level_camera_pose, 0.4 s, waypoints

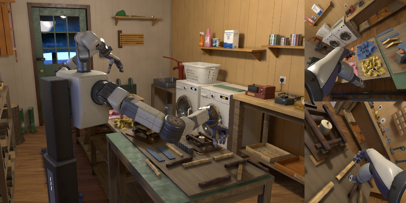R 372 584 1442, 15 98 -14, 67 0 74, 50, tips 15 15 124, 24 79 125, 6 79 126, -10 40 66, -22 39 59. L -269 249 2001, 0 100 0, -77 0 -64, 96, tips 15 12 123, 21 -106 124, 4 -106 125, -13 -107 122, -28 -104 102. Base. Camera 685, 0 23 97, 100 0 0
R593646611515598486567500574050t500500500i500500500m500500500r500500500l500500500 L433562750500600500423500436096t500500500i500500500m500500500r500500500l500500500 B500500500

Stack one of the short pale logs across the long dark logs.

R599648593508598480593500537050m500501500
